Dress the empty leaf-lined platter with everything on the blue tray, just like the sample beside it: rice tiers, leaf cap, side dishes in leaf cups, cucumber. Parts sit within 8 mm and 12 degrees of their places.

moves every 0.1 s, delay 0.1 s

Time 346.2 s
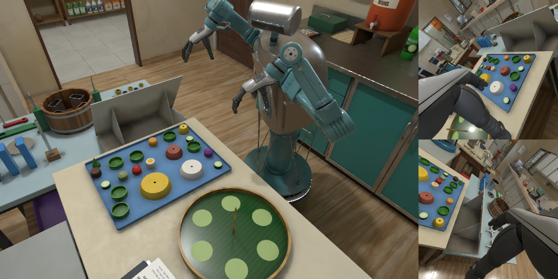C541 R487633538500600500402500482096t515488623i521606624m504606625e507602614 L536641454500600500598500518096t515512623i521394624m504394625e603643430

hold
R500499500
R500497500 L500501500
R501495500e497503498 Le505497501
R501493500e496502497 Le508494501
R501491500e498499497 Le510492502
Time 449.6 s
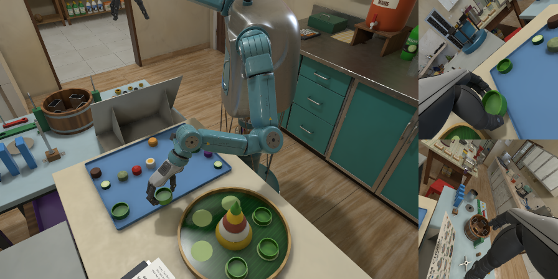C541 R425585522500600500400500497096t515488623i521606624m504606625e463572586 L463686391499600500573501569052t515487624i521420625m504420625e547658429

L534500457499482500500
L534500457500482499500
L533500456500483499500
L533501455499482500500
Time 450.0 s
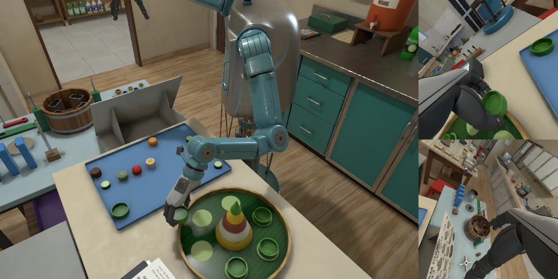C541 R425585522500600500400500497096t515488623i521606624m504606625e463572586 L477686373499600500553500585052t515487624i521420625m504420625e552657429

L532503456499482500500
L530505460499484499500
L523510470500488499500
L514514481500492500500
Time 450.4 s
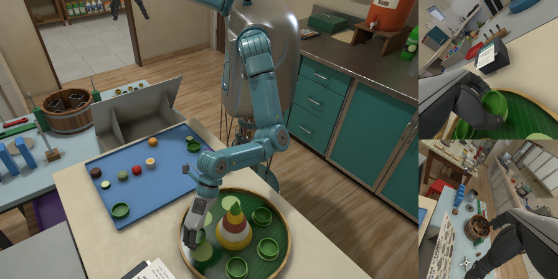C541 R425585522500600500400500497096t515488623i521606624m504606625e463572586 L490687356500600500531501595052t515487624i521420625m504420625e552655427

L506510491499496500500
L502504498
Lt502489499
hold
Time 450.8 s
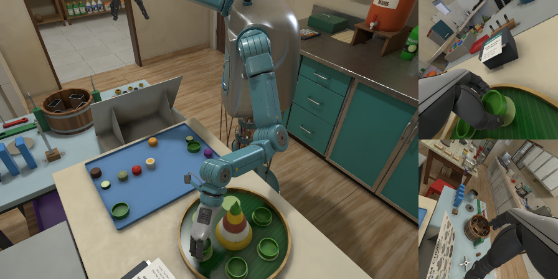C541 R425585522500600500400500497096t515488623i521606624m504606625e463572586 L493691353500600499526501596052t515487624i521420625m504420625e551655427

hold
L500507501
L501514502
L501517502
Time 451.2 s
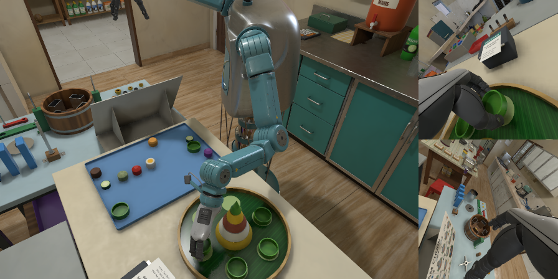C541 R425585522500600500400500497096t515488623i521606624m504606625e463572586 L493693353500600499526501596052t516487624i521420625m504420625e551656427

L500515501t500492499i500506499m500502499
L500509500t500497500i500502500m500501500
L500504500t500501500i500499500m500499500
Lt500501500i500499500m500498500
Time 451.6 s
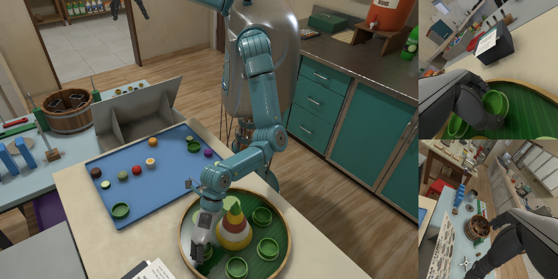C541 R425585522500600500400500497096t515488623i521606624m504606625e463572586 L493698353500600499526501596053t516488624i521419625m504420625e551657429

Lt500502500i500498500m500498500
Lt500502500i500498500m500497500
Lt500504500i500496500m500496500
hold
Lt500502500
R500501500 L500498500
Re500499501 L500495500e497498502
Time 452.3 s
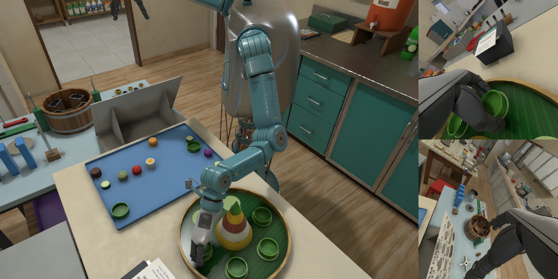C541 R425585522500600500400500497096t515488623i521606624m504606625e463572586 L493698353500600499526501596063t515492624i522414625m503415625e551657429

Re500497503 L500490500e494495504
Re500494504 L500486500e493491505
Re500494504 L500484500e494487505
Re500493504 L500482500e494486504
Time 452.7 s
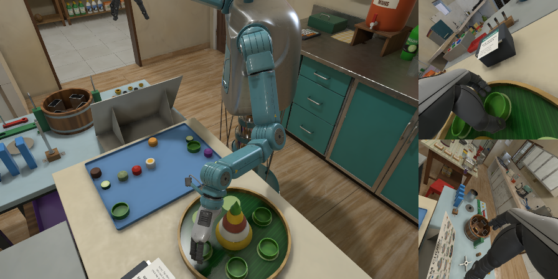C541 R425585522500600500400500497096t515488623i521606624m504606625e463571587 L493694353500600499526501596063t515492624i522414625m503415625e549655430

Re501493504 L500483500e494486504
Re501494504 L500485500e495488504
R500500500e501495503 L500489500e495491504
R500499500 L500494500e495496503
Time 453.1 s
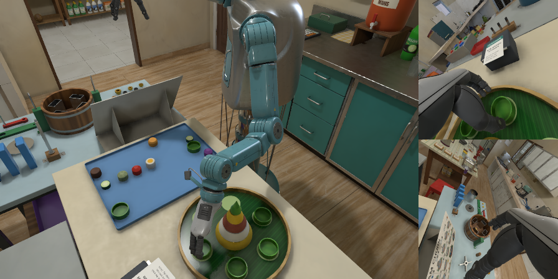C541 R425585522500600500400500497096t515488623i521606624m504606625e464568588 L493687353500600499526501596063t515492624i522414625m503415625e547650432

Le496500503
hold
R500500500
hold
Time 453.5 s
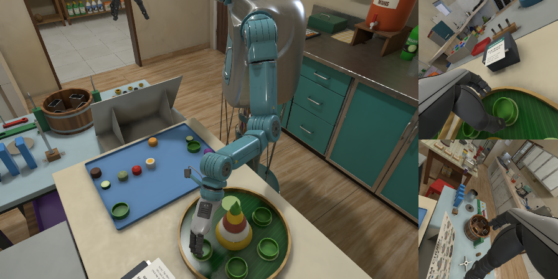C541 R425585522500600500400500497096t515488623i521606624m504606625e464567588 L493686353500600499526501596063t515492624i522414625m503415625e545649433

hold
L499492506500503500500
L497485515500506500500t500502500i500498500m501497500
L493488530500511500500t500503500i500497500
L491496543500516500500m500497500
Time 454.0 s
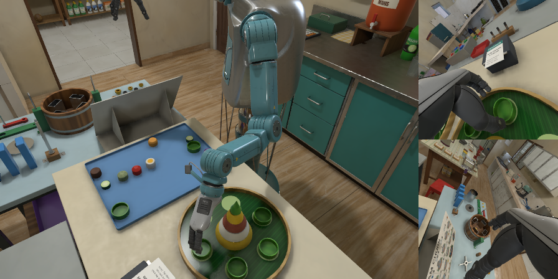C541 R425585522500600500400500497096t515488623i521606624m504606625e464567589 L493682356500600499530501595064t515493624i522414625m504414625e547649434

L489500550500520500500
L489500552501521500500
L489500552501521500500
L490500552501520500500
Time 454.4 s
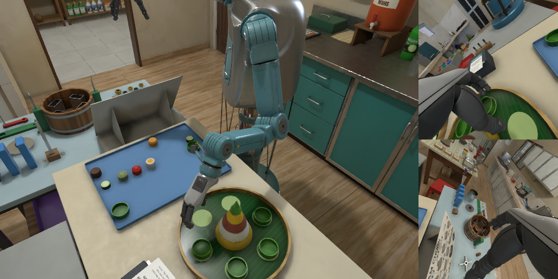C541 R425585523500600500400500497096t515488623i521606624m504606625e464567588 L488681375500600499553502584069t515495624i522411625m504411625e555652442

L491501553501520500500
L492501553501521500500
L493500553500521500500
L493500553500520500500
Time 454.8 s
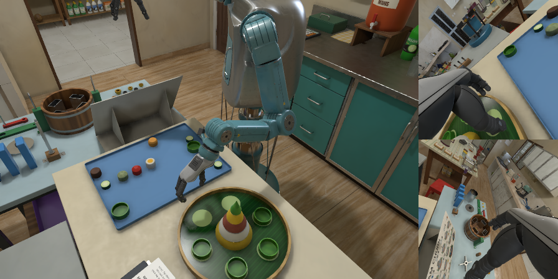C541 R425585523500600500400500497096t515488623i521606624m504606625e464567588 L484681397499600499576501566069t515495624i522411625m504411625e563653449

L495500553501520500500
L496500552501521500500
L497500553501521500500
L498500553501520500500
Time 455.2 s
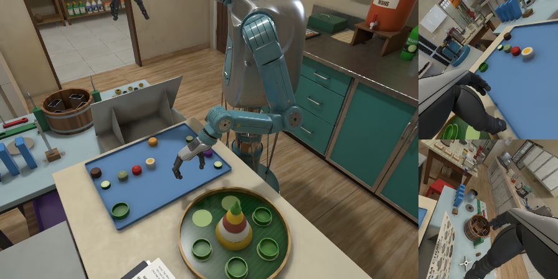C541 R425585523500600500400500497096t515488623i521606624m504606625e464567588 L482681419499600499591501541069t515495624i522411625m504411625e570652453

L499500553501520500500
L500501552501520500500
L501501552501520500500
L502502553501520500500
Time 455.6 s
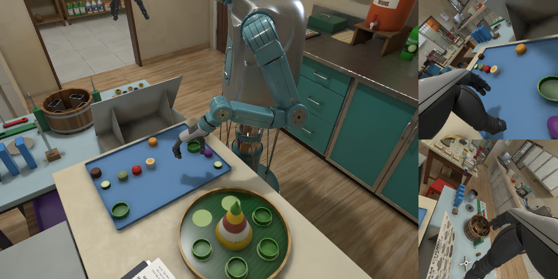C541 R425585523500600500400500497096t515488623i521606624m504606625e464567588 L481681441499600499599501513069t515495624i522411625m504411625e574651455

L502506552501520500500
L502512549500519500500
L501518537500515500500e502501507
L501520523501509500500
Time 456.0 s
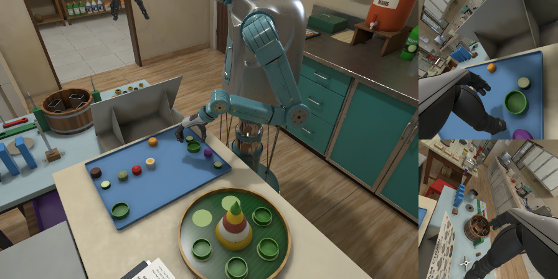C541 R425585523500600500400500497096t515488623i521606624m504606625e464567588 L482684462499600500599501485069t515495624i522411625m504411625e576650457

L500513510501504500500
L500505503
hold
hold
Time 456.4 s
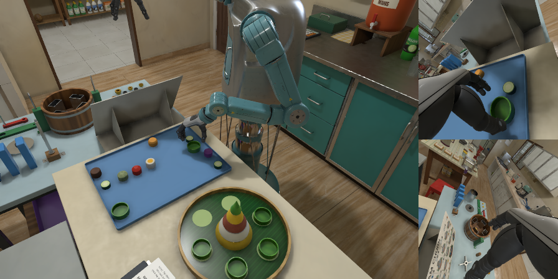C541 R425585522500600500400500497096t515488623i521606624m504606625e464567588 L482689468499600500597501476069t515495624i522411625m504411625e577651459

L500511500t500498500i499502500m500501500
L499521500t500493500i499505500m500502500
L499523500t500495500i500505500m500505500e501498496
L500518500t500492500i500509500m500510500e501497489
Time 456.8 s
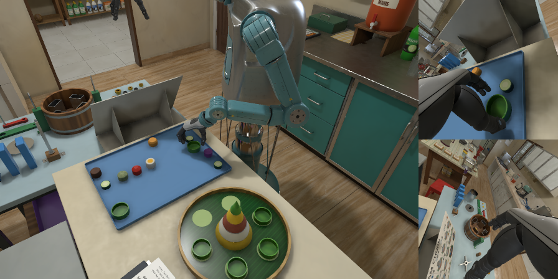C541 R425585522500600500400500497096t515488623i521606624m504606625e464567589 L482695468499600500597501476063t516491625i521415625m504413625e577651459

L500511500t500491500i500505500m500512500e501497490
Lt500496500i500505500m500505500
L500501500t500499500i500501500m500499500
L501499500t500495500i500503500m500500499
L501491499t500490499i500506500m500502499
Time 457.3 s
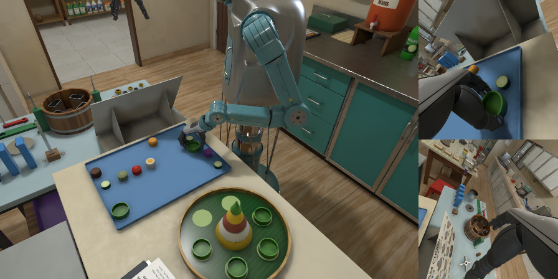C541 R425585523500600500400500497096t515488623i521606624m504606625e464567589 L482698468499600500597501476054t516488625i521420625m504420626e577650456

L502482495500499500500t500489499
L507475483500494500500t500489499i500508500m501504500
L514474470500489500500i500508499
L520479460500486500500t501490499m500505500
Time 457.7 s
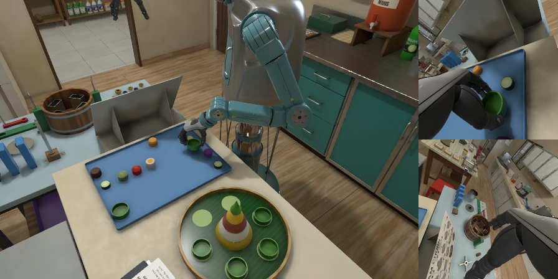C541 R425585523500600500400500497096t515488623i521606624m504606625e464567589 L483692465499600500598501480052t515487625i521420626m504420625e578648455

L523486455500484500500
L524493452500483500500e524483504
L524498451500482500500
L524501450500482500500
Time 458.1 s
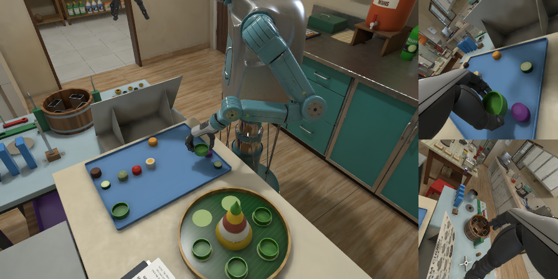C541 R425585522500600500400500497096t515488623i521606624m504606625e464567589 L492685448499600501600501501052t515487625i522420625m504421626e588641454

L524501450499482500500
L524500450499483500500
L524500451499483500500
L524500451500482500500
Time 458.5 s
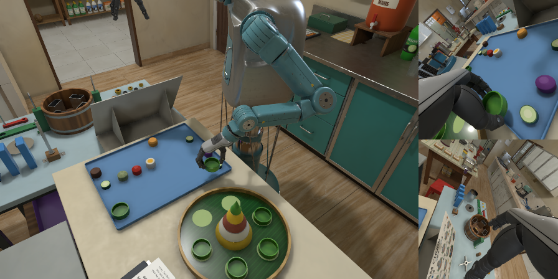C541 R425585522500600500400500497096t515488623i521606624m504606625e464567589 L502686427498600500596501527052t515487625i522421625m504421626e595635455

L524501451500482499500
L523503452500483499500
L521506456499484500500
L516511467499488500500
